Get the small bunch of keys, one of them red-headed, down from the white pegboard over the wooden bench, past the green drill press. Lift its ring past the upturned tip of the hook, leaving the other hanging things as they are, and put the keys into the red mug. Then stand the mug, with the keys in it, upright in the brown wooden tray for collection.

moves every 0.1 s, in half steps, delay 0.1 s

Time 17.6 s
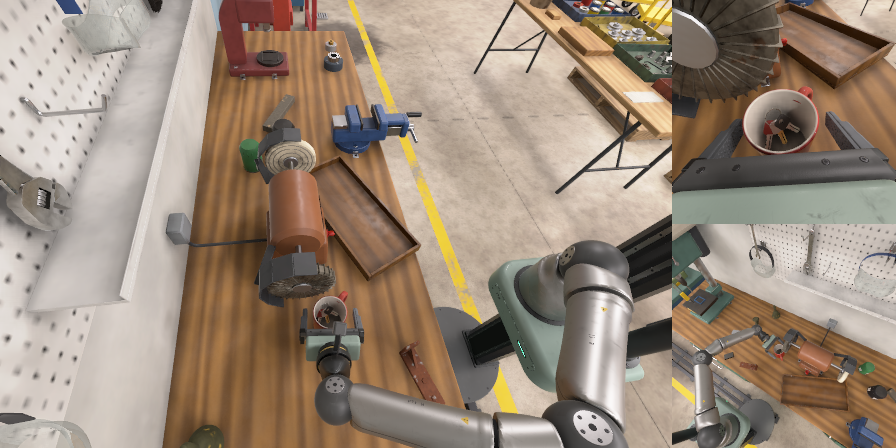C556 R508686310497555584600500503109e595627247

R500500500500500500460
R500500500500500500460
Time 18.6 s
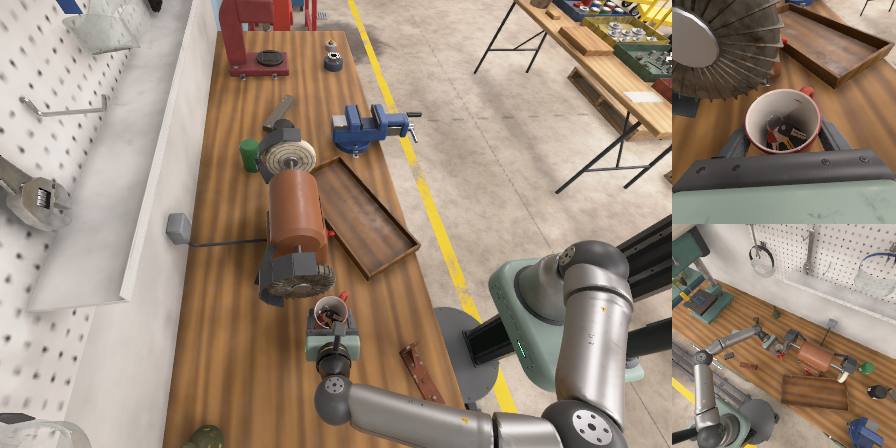C556 R508686310497555584600500503078e595627247

R535482498
R556468500
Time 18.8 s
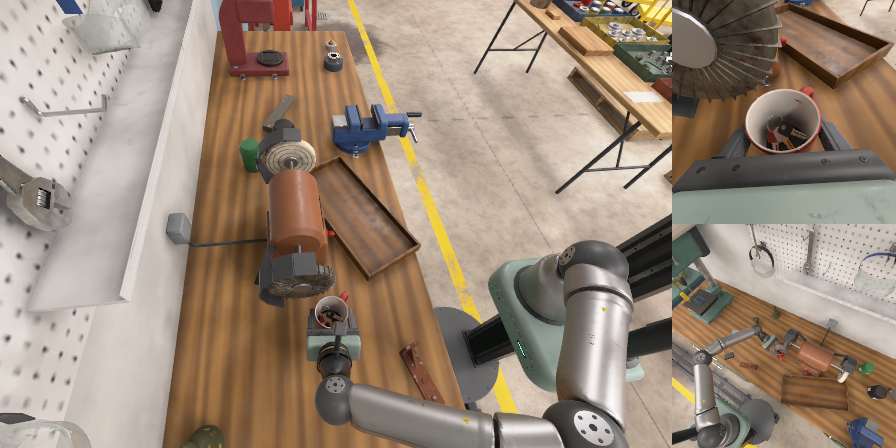C556 R509685310497555584600500503078e596627246

R573458506500498500500
R578458525502492499500
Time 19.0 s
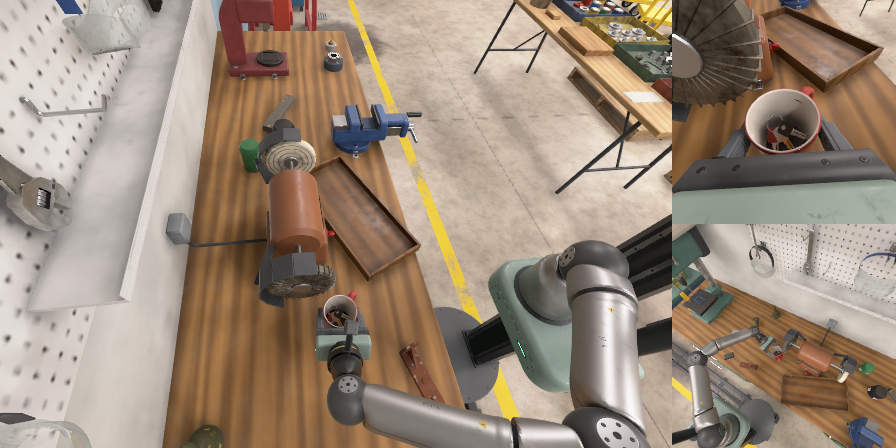C556 R515682310497555583600500504078e602623244

R574462547502488499500
R561468568500486500500
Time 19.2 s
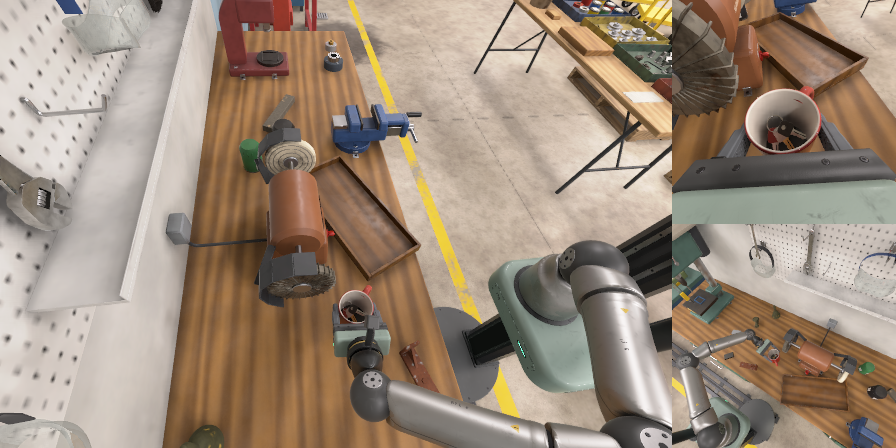C556 R524677312494555583600500507078e610617241

R550472581500484500500
R537480591502484499500
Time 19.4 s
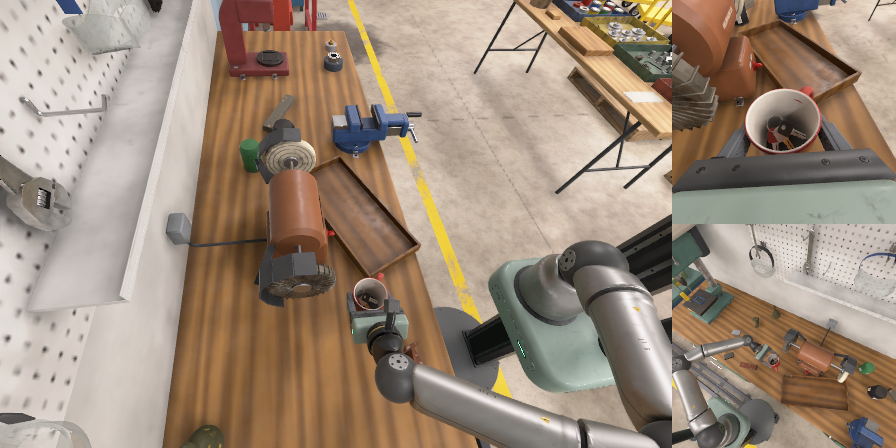C556 R531674320489555583599501512078e616611240

R522486598502486499500
R510492601502488499500
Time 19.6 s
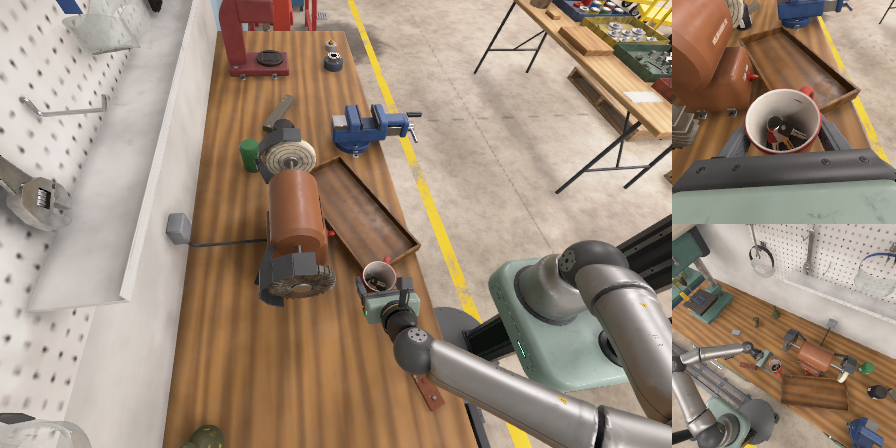C556 R535671330484555582598500519078e619606242

R507494602500488500500
R500494602500490500500
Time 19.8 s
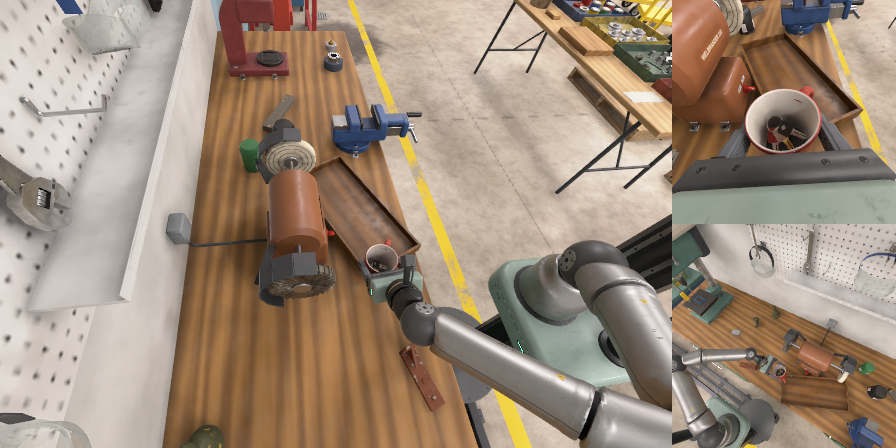C556 R537671341480554582597500523078e616603244

R496496603500490500500
R496504601500490500500
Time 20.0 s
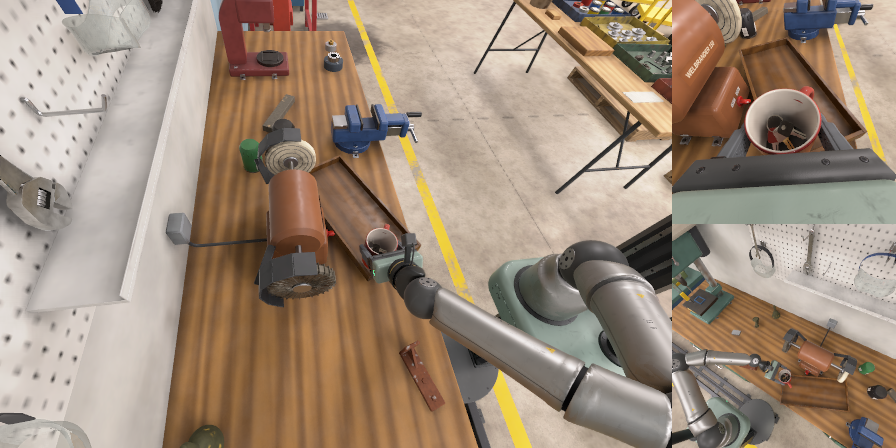C556 R537670353477555581596500528078e610600249

R497512597500490500500
R496534572
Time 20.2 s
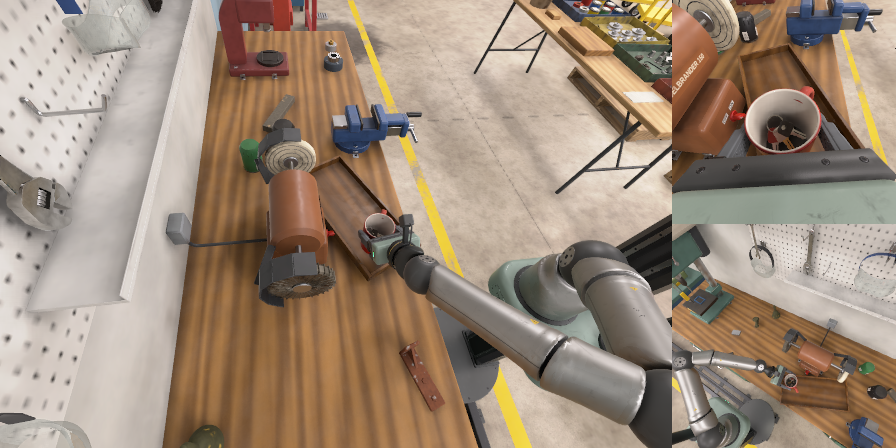C556 R537671364474555580595500531078e603597255

R496552545500498500500
R497548520
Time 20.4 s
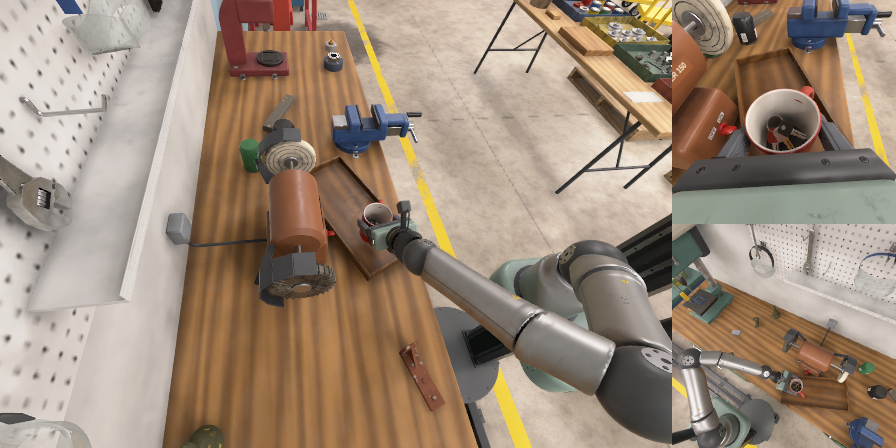C556 R537674373472555579594500534078e595597260

R498534509
R501524502
